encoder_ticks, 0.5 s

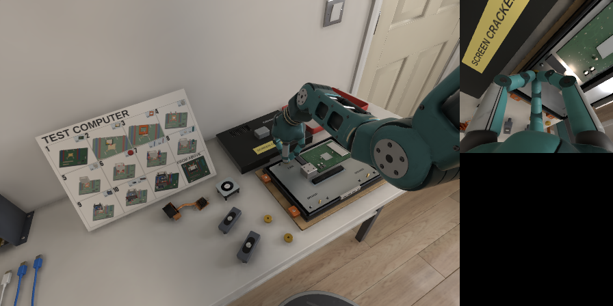R joints -35 12 73 21 -51 145, 411 266 50, -1 -1 -100, -48 -88 1, 4, tips 0 -11 152, 8 5 152, -8 5 152. Torso joints 829. Base. Camera -113 183 559, 65 36 -67, 37 -92 -13
1652,2190,2874,2290,1466,3698,4,0,-11,152,8,5,152,-8,5,152,829,0,0,2048

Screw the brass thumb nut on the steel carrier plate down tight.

1650,2174,2911,2283,1456,3719,9,0,-10,153,12,7,154,-11,6,155,829,0,0,2048
